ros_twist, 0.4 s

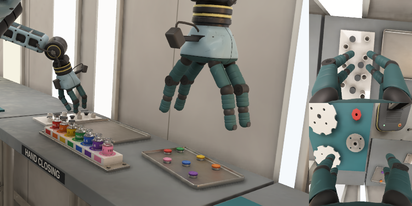R 315 -495 214, 0 0 -100, 0 100 0, 112, tips 19 -66 131, 19 66 131, -19 66 131, -19 -66 131. L 597 281 53, 39 0 -92, -1 -100 0, 27, tips 19 22 131, 19 -21 131, -19 -22 131, -19 21 131. Base. Camera -165 -859 332, 70 69 -18, 71 -70 7

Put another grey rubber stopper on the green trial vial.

right_twist: {linear: {x: 0.000, y: 0.000, z: 0.000}, angular: {x: 0.00, y: 0.00, z: 0.00}}
right_gripper: {position: 0.112}
right_thumb: {thumb_x: 0.000, thumb_y: 0.000, thumb_z: 0.000}
right_index: {index_x: 0.000, index_y: 0.000, index_z: 0.000}
right_middle: {middle_x: 0.000, middle_y: 0.000, middle_z: 0.000}
right_ring: {ring_x: 0.000, ring_y: 0.000, ring_z: 0.000}
left_twist: {linear: {x: 0.003, y: -0.001, z: -0.039}, angular: {x: 0.00, y: 0.00, z: 0.00}}
left_gripper: {position: 0.027}
left_thumb: {thumb_x: 0.000, thumb_y: 0.000, thumb_z: 0.000}
left_index: {index_x: 0.000, index_y: 0.000, index_z: 0.000}
left_middle: {middle_x: 0.000, middle_y: 0.000, middle_z: 0.000}
left_ring: {ring_x: 0.000, ring_y: 0.000, ring_z: 0.000}
cmd_vel: {linear: {x: 0.000, y: 0.000}, angular: {z: 0.000}}
